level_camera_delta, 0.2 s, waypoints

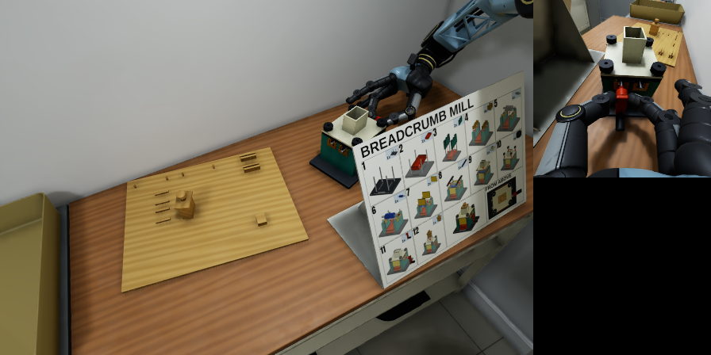R 281 551 702, -67 46 -59, -67 -1 74, 14, tips 0 -20 175, 30 95 176, 0 17 177, -30 95 176. Base. Camera 653, -6 74 67, 100 8 0

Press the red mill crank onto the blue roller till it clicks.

R492500494500500500486t500528486i500500500m500458475r500500500 B500500500
